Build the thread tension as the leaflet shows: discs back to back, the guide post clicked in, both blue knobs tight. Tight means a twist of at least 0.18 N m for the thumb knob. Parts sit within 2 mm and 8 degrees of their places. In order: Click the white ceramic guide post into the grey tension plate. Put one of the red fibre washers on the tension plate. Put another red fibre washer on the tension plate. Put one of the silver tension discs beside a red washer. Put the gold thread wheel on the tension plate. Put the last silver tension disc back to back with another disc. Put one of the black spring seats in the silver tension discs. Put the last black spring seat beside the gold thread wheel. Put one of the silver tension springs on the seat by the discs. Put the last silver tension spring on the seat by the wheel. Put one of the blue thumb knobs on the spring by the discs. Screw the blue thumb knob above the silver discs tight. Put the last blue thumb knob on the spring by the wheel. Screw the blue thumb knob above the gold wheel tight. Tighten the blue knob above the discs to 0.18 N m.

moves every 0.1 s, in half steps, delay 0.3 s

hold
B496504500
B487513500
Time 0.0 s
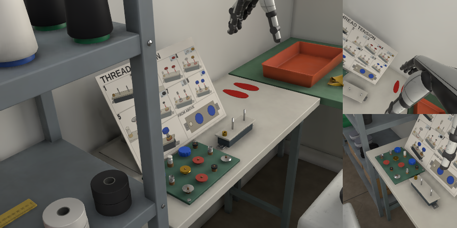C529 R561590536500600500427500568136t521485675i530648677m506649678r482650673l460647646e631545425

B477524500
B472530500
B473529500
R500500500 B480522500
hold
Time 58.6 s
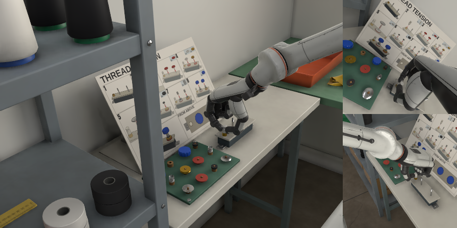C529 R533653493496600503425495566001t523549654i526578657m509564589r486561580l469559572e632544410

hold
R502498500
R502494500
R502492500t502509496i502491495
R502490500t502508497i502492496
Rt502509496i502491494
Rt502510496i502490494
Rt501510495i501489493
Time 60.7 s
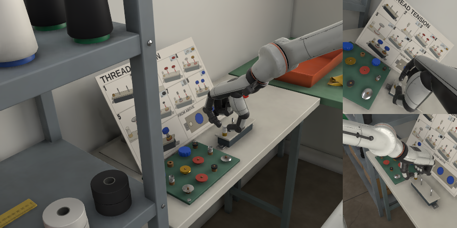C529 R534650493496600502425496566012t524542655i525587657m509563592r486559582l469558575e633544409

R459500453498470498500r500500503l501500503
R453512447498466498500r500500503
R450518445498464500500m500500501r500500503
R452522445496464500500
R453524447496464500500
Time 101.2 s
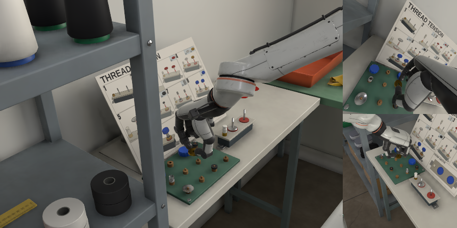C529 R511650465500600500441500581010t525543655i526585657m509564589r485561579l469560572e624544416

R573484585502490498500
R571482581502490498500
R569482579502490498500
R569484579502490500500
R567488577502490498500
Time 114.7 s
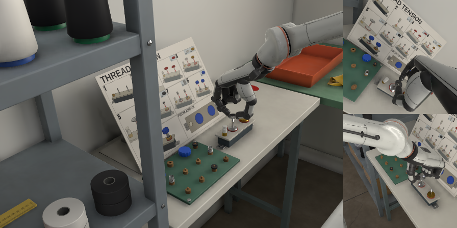C529 R541646502500600500425500566010t524543655i525585657m509564590r486561580l468560573e631544410

R500508500
hold
hold
hold
R502506498
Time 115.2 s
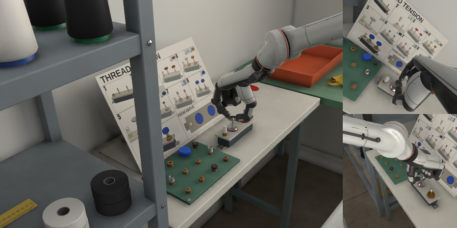C529 R541648502501600500425500566010t524543655i525585657m509564590r486561580l468560573e631544410

R502512498
R502518498
R500520500
R500520500
R502518500
R502512500
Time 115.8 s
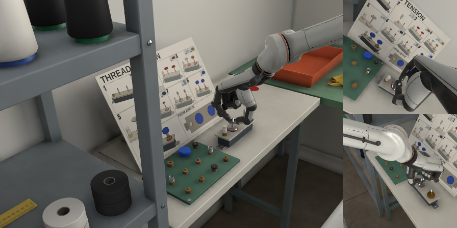C529 R541651501500600500425500566010t524543655i525585657m509564590r486561580l468560573e630544411

R500506500
hold
hold
hold
R502498500t500503499i500497499
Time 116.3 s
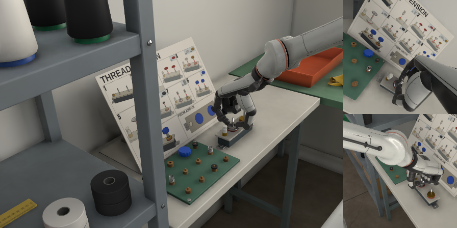C529 R541654501501600500425500566010t524543655i525585657m509564590r486561580l468560573e629544413

Rt500499500i500499500
R502496500i500501500
R500496500t500498500i500502500
R500494500t500497500i500503500
R500494498t500494500i499509500m500499506r500500504l500499502
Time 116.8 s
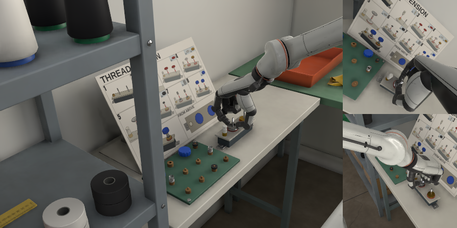C529 R541654501500600500425500566010t524543655i525585658m509564590r486561580l468560573e629544412

R502488500t500493500i499510499m500499508r500497508l501496505
R500482500t500497500i499507499m500500508r500498505l502495506
R498474498500506500500m499500508r500497508l501498507
R492470495500514500500m499499507r500498507l501500505
R483474491500520500500m500499506r500498505l500501504
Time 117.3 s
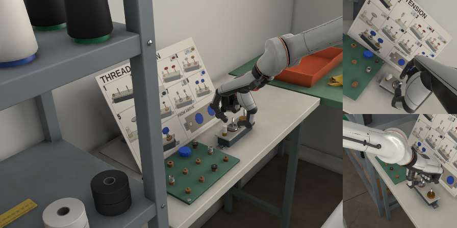C529 R541652501500600500425500566021t524536655i524595657m509562596r486559586l469557577e629544412

R473480484498524500500r500500503l501500503
R467488482500528500500
R461496481500530500500
R459504479500530500500
R457508479500532500500
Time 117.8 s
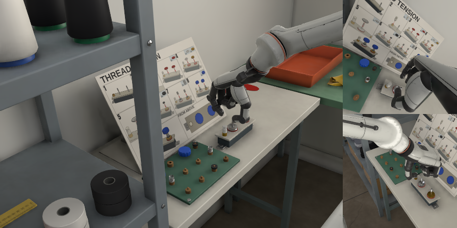C529 R537646499500600499437501578021t524537655i524597657m509562605r486557593l470555584e632544410

R457512479500534500500
R457514479500534500500
R457516477500534500500
R457518479502534500500
R459518479502532500500
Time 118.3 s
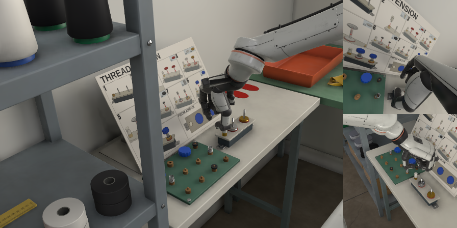C529 R525648493500600499464501593021t524537655i524597657m509562605r486557594l470555584e626544416

R463522480500530500500
R471524484498524502500
R483522491498514500500
R494516498
R500506500
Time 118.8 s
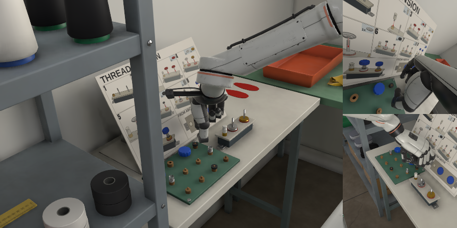C529 R514653488500600500494500600021t524537655i524597657m509562605r486557594l470555584e611545422

hold
hold
hold
R502508502t500502500i500498500
R500516506t499501500i500499500
R500520504t500503499i501497499m500500498r500500498l500500499
